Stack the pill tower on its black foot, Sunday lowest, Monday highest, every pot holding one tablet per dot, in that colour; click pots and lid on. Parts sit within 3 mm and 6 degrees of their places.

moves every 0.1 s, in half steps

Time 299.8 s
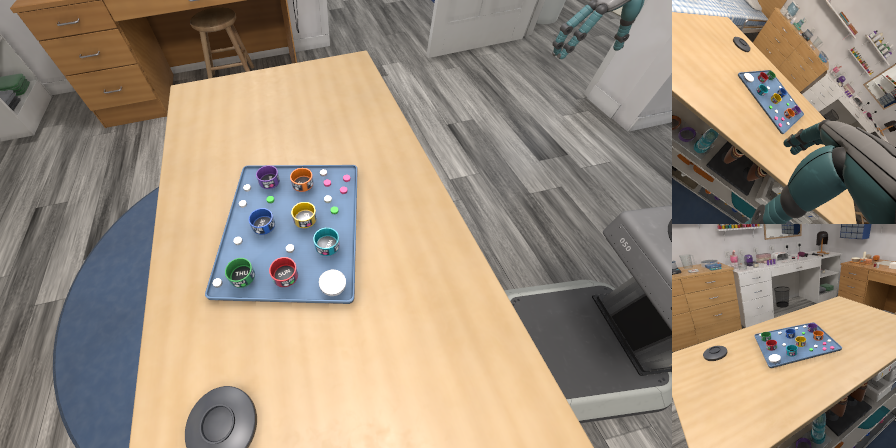C553 R602576394500600500401500489080t513490603i518589604m503590605e668533333

R498500499
B504500502
B515501505
B530502510
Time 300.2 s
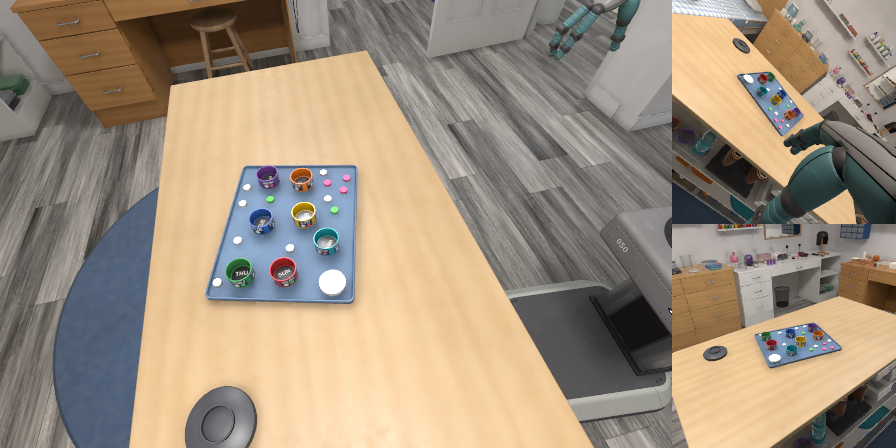C553 R599576393500600500401500488080t513490603i518589604m503590605e666533333

B544503515
B553504519
B558504521
B558504520
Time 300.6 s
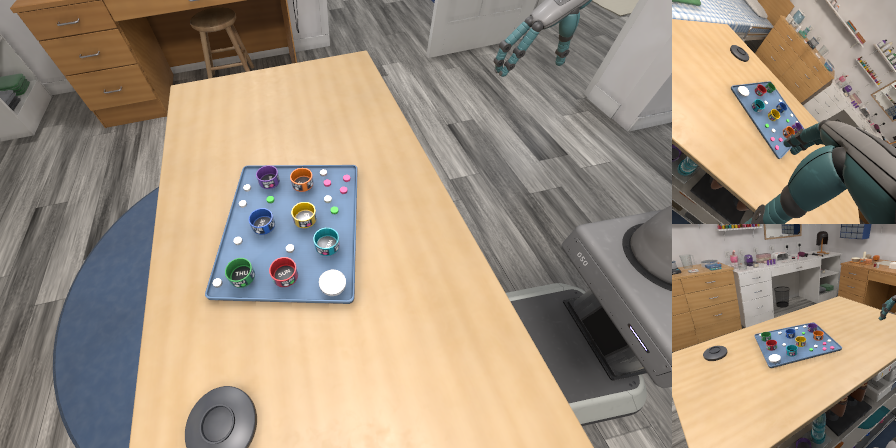C553 R572576383500600500402500482080t513490603i518589604m503590605e645533328

B553504519
B545504516
B533502512
B518501506
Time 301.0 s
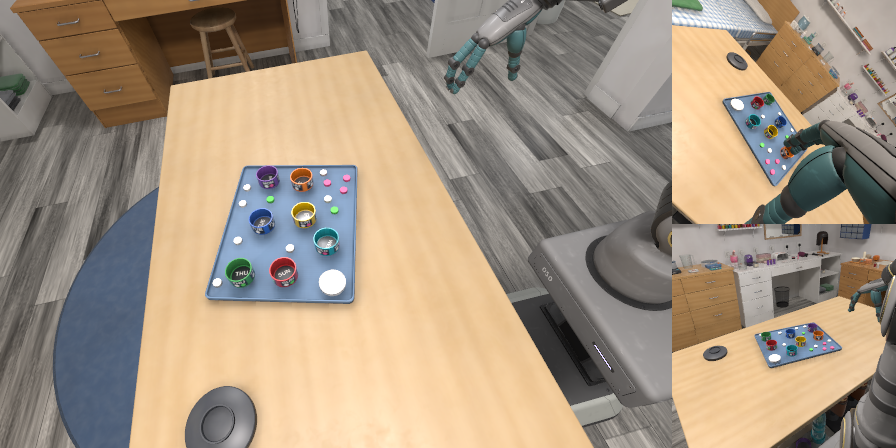C553 R553575374500600500402500478080t513490603i518589604m503590605e626533322

hold
hold
hold
hold
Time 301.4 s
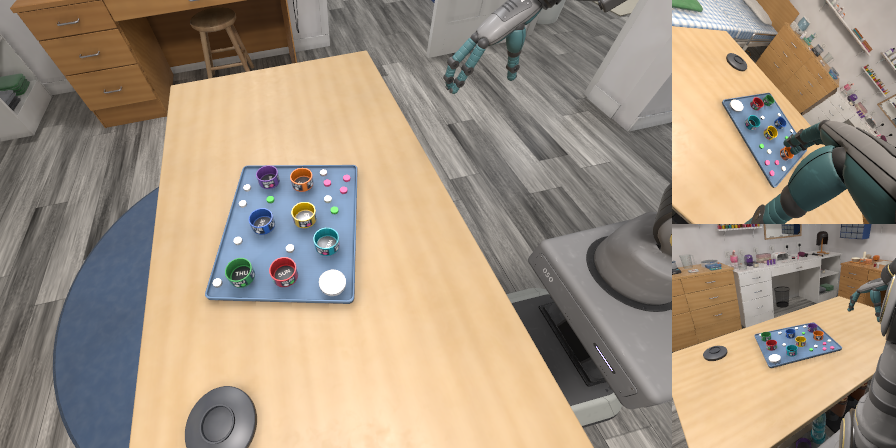C553 R553576375500600500402500478080t513490603i518589604m503590605e624533322

hold
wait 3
Ri501500500
Rm501500500
Ri502500500m502500500
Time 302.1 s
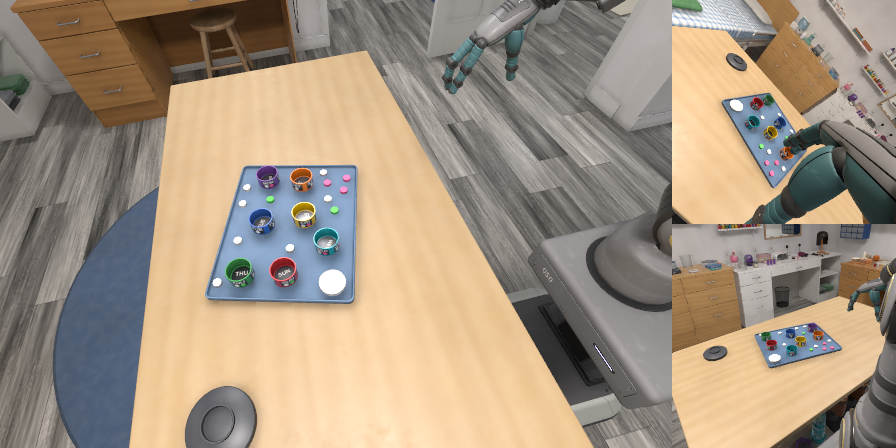C553 R553576375500600500402500478080t513490603i518589604m503590605e624533323

hold
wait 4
R479512484t500504501i500496501m500495500
R462522463498500499500t500511503i500492503m500494501
R439534439490502499500t500501500i500497501m500499500
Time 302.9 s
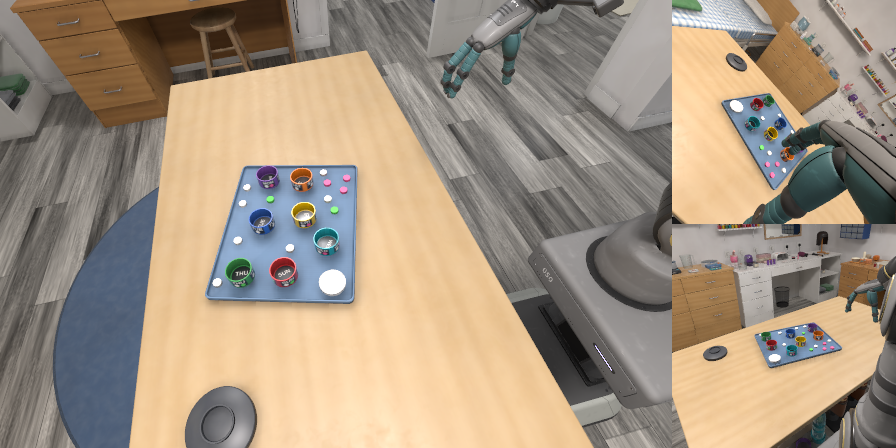C553 R551577373500600500402500478079t513493604i520585605m505586605e624533322

R427544425481504501500t500501500m500499500
R415552414477506502500
R408558408474506504500
R404560401475506502500
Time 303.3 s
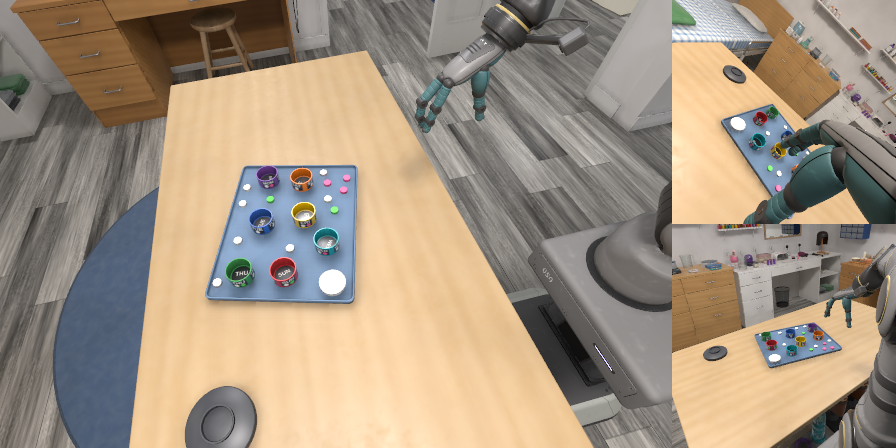C553 R539584360499599489402497481077t513495605i520585606m505585605e622533323

R402560400475506502500t500499500
R404562399475506502500
R404562401476506504500
R404562399476506504500
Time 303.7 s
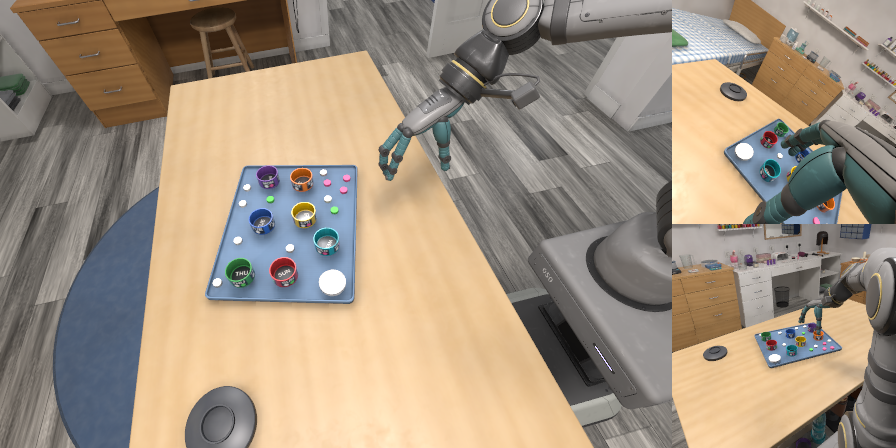C553 R524593343498597476401494484078t513494605i520585606m505585605e615534325

R403562398477506502500
R403562398477506502500
R402562400477506502500
R402562400476506504500
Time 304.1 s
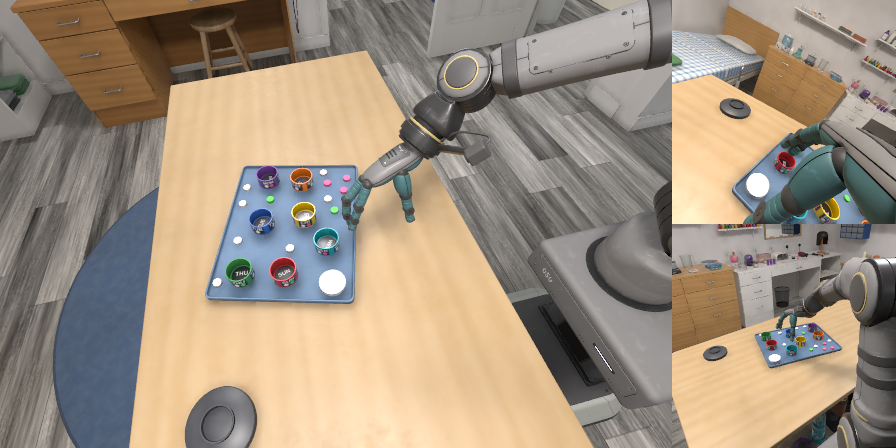C553 R509603327496593464401491488078t513494605i520585606m505585605e605536328

R402562400476506504500
R402562400476506504500
R403562398477506502500
R400562400477506502500
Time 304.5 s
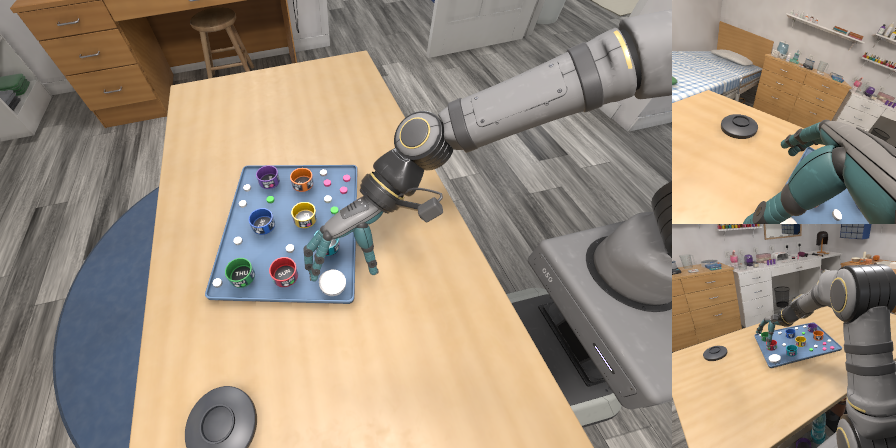C553 R494612310494588453401489492078t513494605i520585606m505585605e591541329

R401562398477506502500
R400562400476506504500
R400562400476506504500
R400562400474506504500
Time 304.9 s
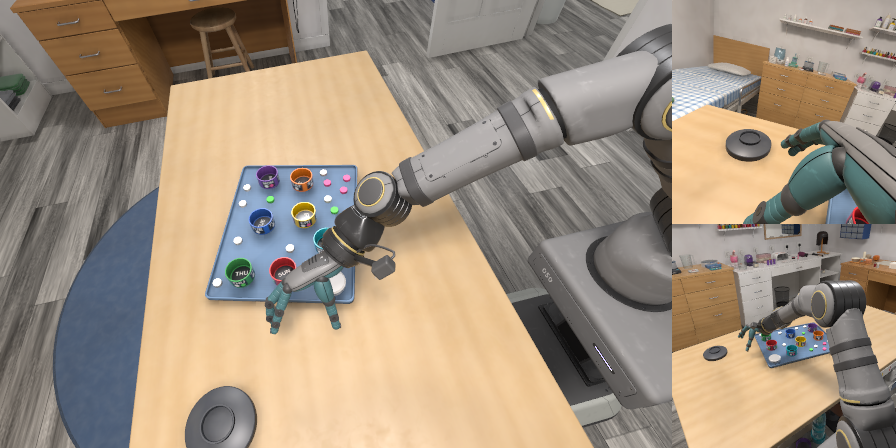C553 R479622293492581442401487497078t513494605i520585606m505585605e576552329

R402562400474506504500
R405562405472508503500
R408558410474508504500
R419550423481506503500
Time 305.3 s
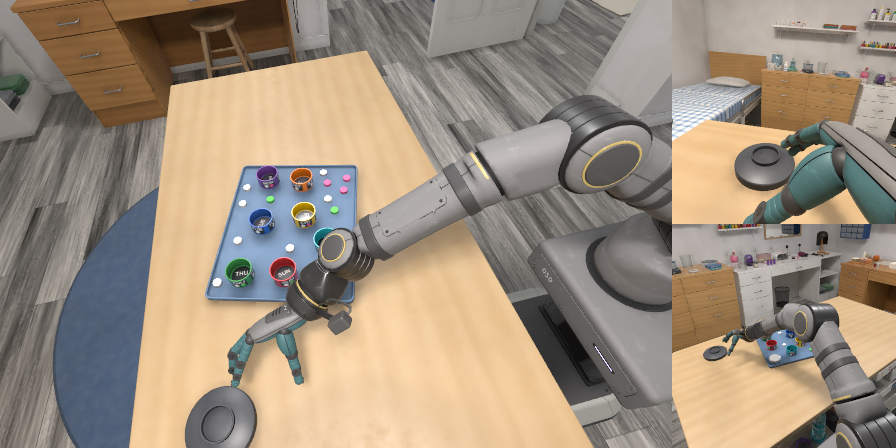C553 R464631277489572432401487502078t513494605i520585606m505585605e563568325

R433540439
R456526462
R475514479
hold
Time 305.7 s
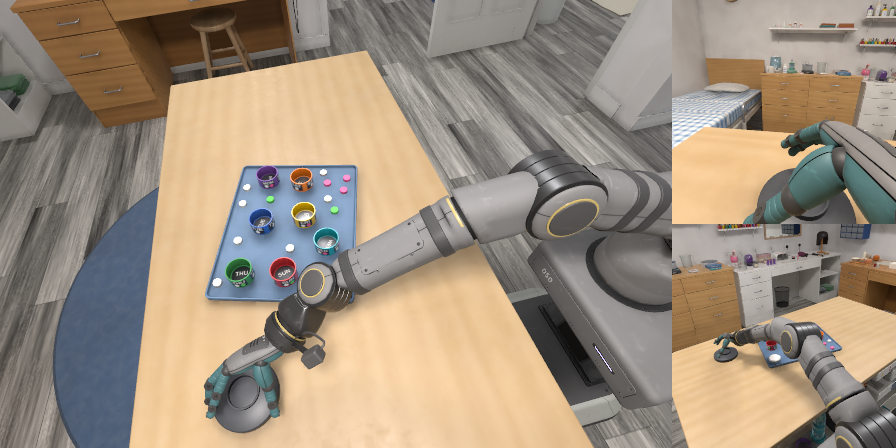C553 R457636270488569429401486504078t513494605i520585606m505585605e559580319

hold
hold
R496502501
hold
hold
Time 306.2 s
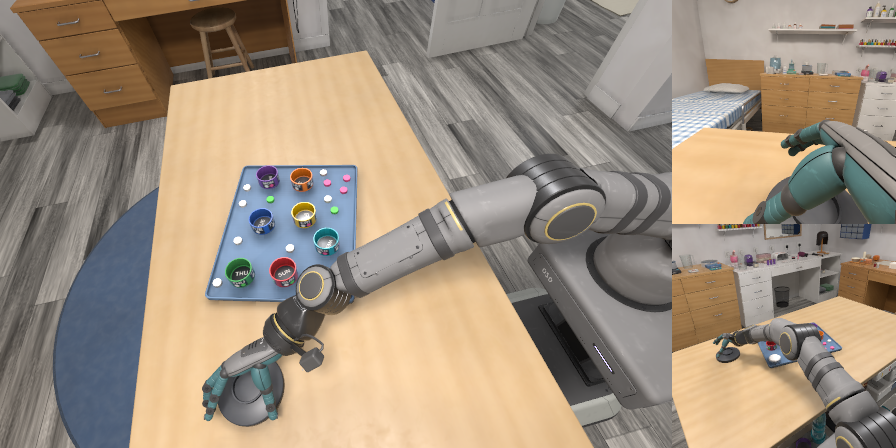C553 R456636269487569429401485504078t513494605i520585606m505585605e558581318

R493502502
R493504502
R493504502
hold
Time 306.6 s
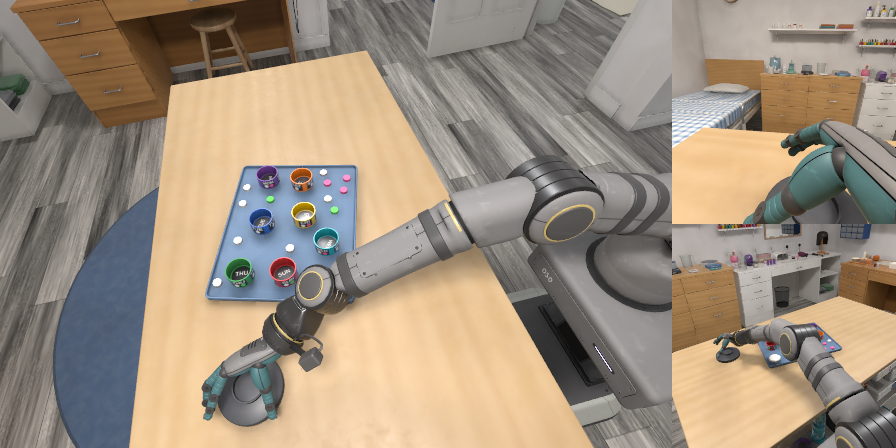C553 R456636269487569429401485504078t513494605i520585606m505585605e558581318

hold
hold
R508502510
R520502520500502500500
R535502532500504500500
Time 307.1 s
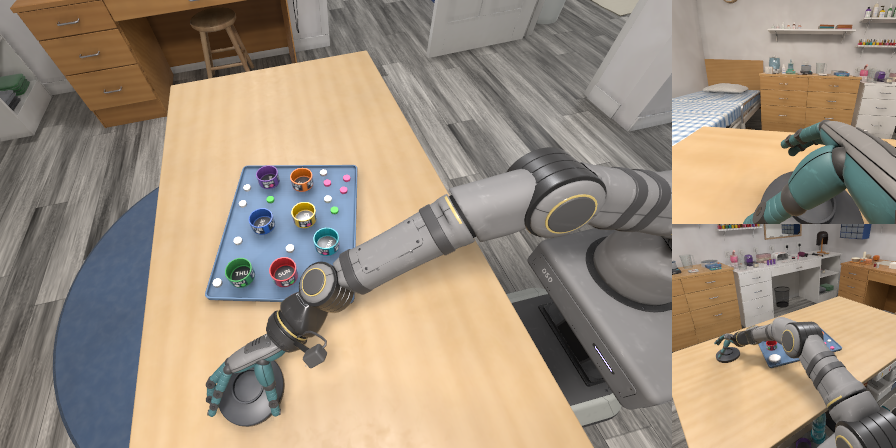C553 R458636271486569429401485505078t513494605i520585606m505585605e559580320

R546504537500504500500
R547506535500504500500
R540506529
R526504519
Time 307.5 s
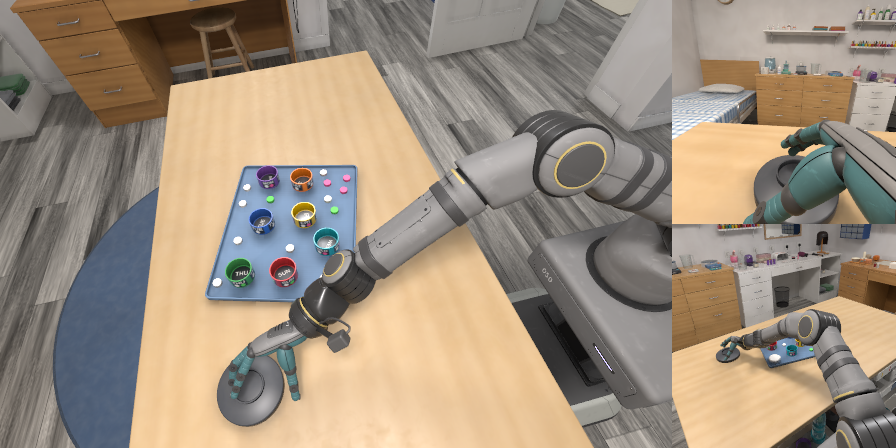C553 R465637276484569429401485507078t513494605i520585606m505585605e562573330

R514504510
hold
hold
hold
hold
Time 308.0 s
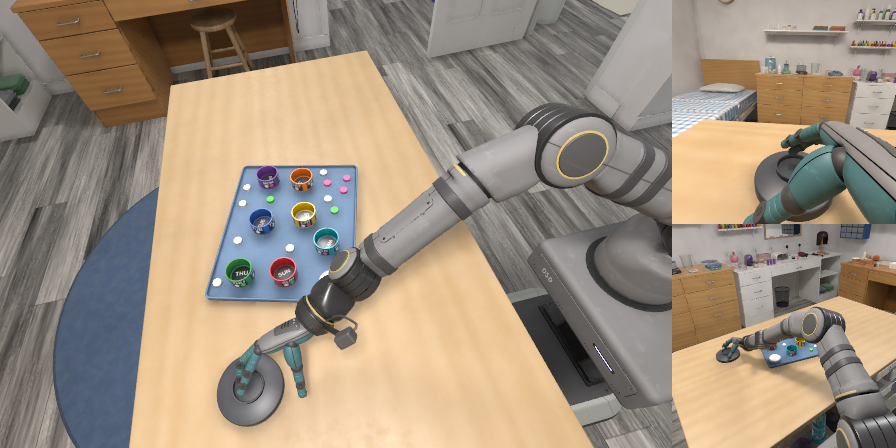C553 R467637277485569429401485507078t513494605i520585606m505585605e562572332

R493514502
R493530504
R493544504
R493550502
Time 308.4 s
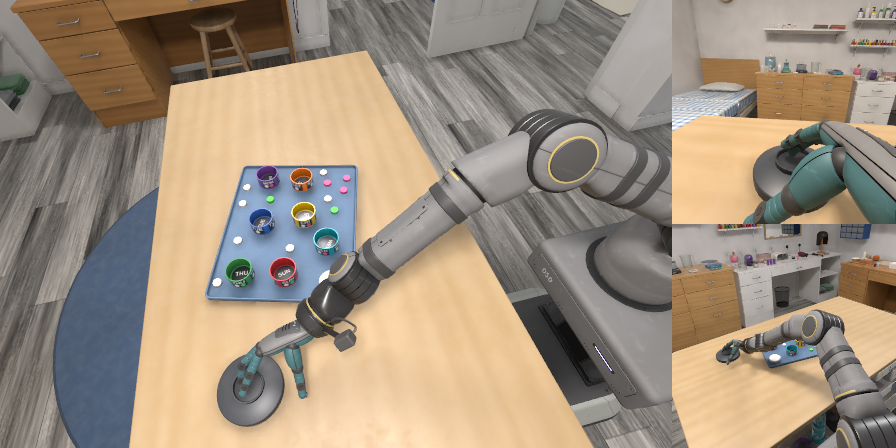C553 R466640277485569429401485507078t513494605i520585606m505585605e562574333

R495540503
hold
hold
R497518497
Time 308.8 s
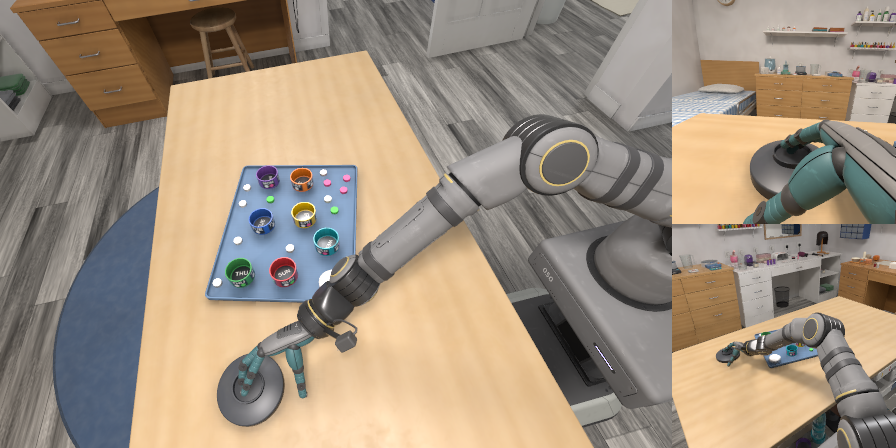C553 R466643277483568429402483507078t513494605i520585606m509584604e561577334

hold
hold
R513512499m495501501
R529510501m494501502
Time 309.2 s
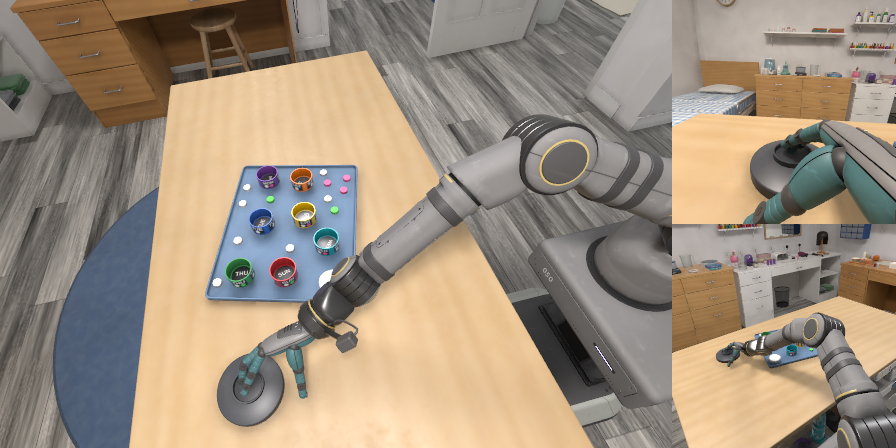C553 R466643277483568429402483507078t513494605i520585606m509585604e561577334

R551508503
R570508508500498494500m493496502
R588506513m492490502
R599508516501496496500m493487502e540430506
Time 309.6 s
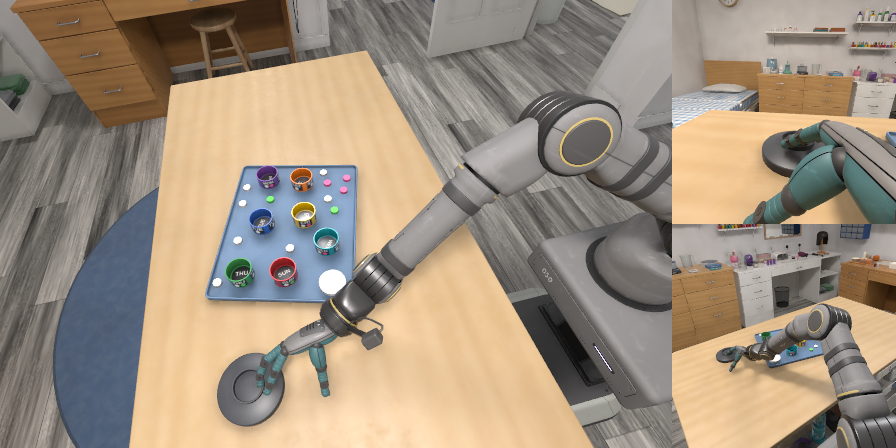C553 R477643278484568429402483506080t513494605i520585606m505601603e564570335

R607508518m495481502e545430503
R613508519501498496500m496475503e547432502
R613508517502498494500m498472502
R613508517500496494500m498471502
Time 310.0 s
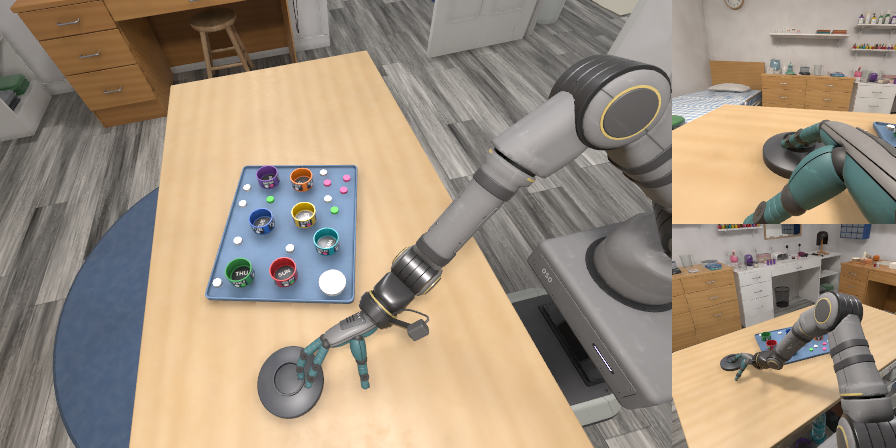C553 R493643280485569429402483504080t513494605i520585606m503596603e571560336

R613510517m499470501
R613510517500496494500m499470501
R609510516500496494500m499469500
R602510512m499469500e539464502
